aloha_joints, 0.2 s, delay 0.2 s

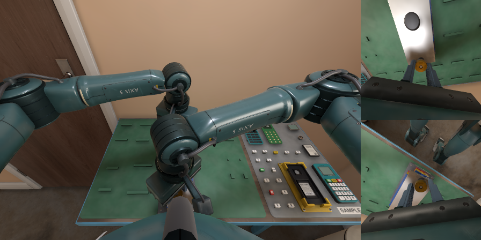R joints 88 12 -94 124 -94 88 -114, 267 9 110, 0 0 -100, -71 70 -1, 37. L joints 85 16 -88 91 -95 90 -129, 453 9 113, 1 -1 -100, 40 92 0, 27. Torso joints 372. Base. Head 0 43. Camera 112 0 502, 73 0 -68, 0 -100 0
[1.488, 0.276, -1.540, 1.581, -1.656, 1.572, -2.251, 0.25, 1.538, 0.217, -1.637, 2.158, -1.641, 1.534, -1.986, 0.34, 0.372, 0.000, 0.000, 0.000, -0.001, 0.751]

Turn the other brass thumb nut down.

[1.498, 0.274, -1.556, 1.579, -1.645, 1.565, -2.812, 0.34, 1.549, 0.215, -1.645, 2.154, -1.632, 1.525, -2.553, 0.16, 0.372, 0.000, 0.000, 0.000, -0.002, 0.751]
